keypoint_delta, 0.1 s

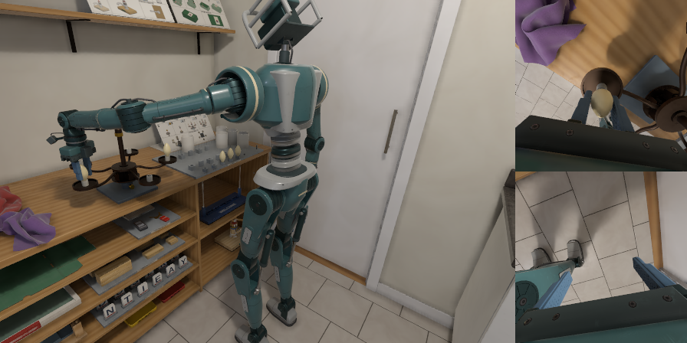R 278 939 1366, 0 100 0, 67 0 74, 110. L -628 462 949, 0 100 1, 23 -1 97, 33. Base. Camera 1421, 2 41 91, 100 -5 0

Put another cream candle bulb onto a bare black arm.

R500500500 L500500500504500514496500487 B500500500
